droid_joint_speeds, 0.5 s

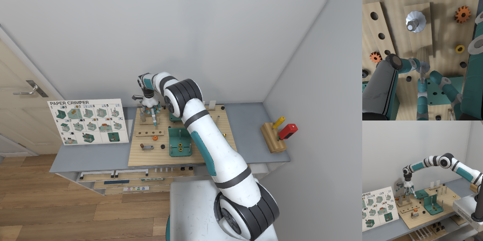R joints -29 62 60 0 58 90, 666 340 131, 0 0 -100, 49 -87 0, 26, tips 0 -21 146, 111 -36 131, 12 17 147, -13 17 147, -113 -36 129. Torso joints 768. Base. Camera 17 186 905, 59 -3 -81, -5 -100 0

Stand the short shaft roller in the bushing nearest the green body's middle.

[0.00, 0.00, 0.00, 0.00, 0.00, 0.00, 0.93, 0.000, 0.016, 0.000, 0.000, 0.000, 0.000, -0.009, -0.014, 0.000, 0.009, -0.012, 0.000, 0.000, 0.000, 0.000, 0.000, 0.000, 0.000, 0.000]
